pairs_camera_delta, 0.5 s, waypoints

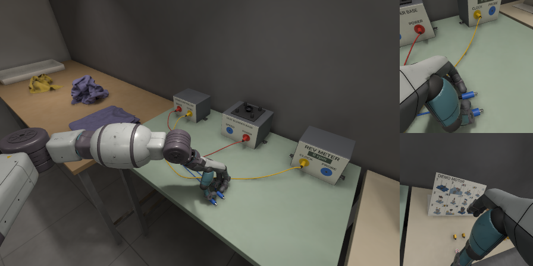R 457 101 214, 1 80 60, 96 -18 22, 119, tips 21 -14 152, 30 130 154, 6 130 155. L 65 225 734, 17 96 22, -72 27 -64, 8, tips 24 -38 133, 26 -77 136, 9 -54 93. Base. Camera 1485, -1 -80 -60

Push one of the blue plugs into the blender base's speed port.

R: position x=+0 y=+0 z=+0 rotation rx=-0.1 ry=+0.1 rz=-0.2 thumb thumb_x=+0 thumb_y=+0 thumb_z=+0 | L: position x=+0 y=+2 z=+1 rotation rx=+0.1 ry=+0.6 rz=+0.4 grip=-8 thumb thumb_x=+0 thumb_y=-6 thumb_z=+0 index index_x=+1 index_y=+9 index_z=+0 middle middle_x=+0 middle_y=+0 middle_z=-1 | base forward=+0 left=+0 turn_left=+0.0
